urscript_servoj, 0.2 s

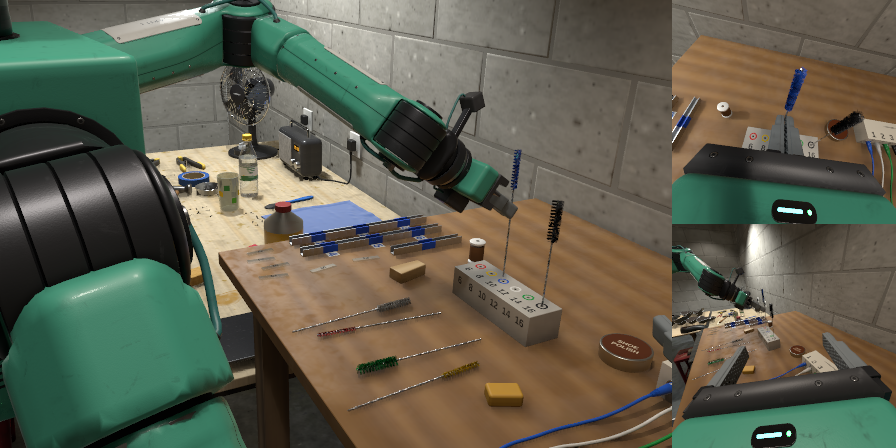R joints 7 42 24 103 -66 72 -61, 555 -421 215, 56 83 -7, 83 -55 13, 110. L joints 100 15 -108 100 -140 68 -84, 692 -37 169, 80 -11 -59, -13 -99 1, 2. Torso joints 591. Camera 18 -623 488, 51 78 -38, 84 -54 1
servoj([0.1167, 0.7365, 0.4236, 1.8062, -1.1443, 1.2533, -1.0721]) # right
rq_move(0) # right
servoj([1.7533, 0.2673, -1.8821, 1.7535, -2.4415, 1.1907, -1.4675]) # left
rq_move(251) # left
set_torso([0.591])

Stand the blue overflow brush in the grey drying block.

servoj([1.7454, 0.2661, -1.8865, 1.7476, -2.4502, 1.1857, -1.4649]) # left
rq_move(255) # left
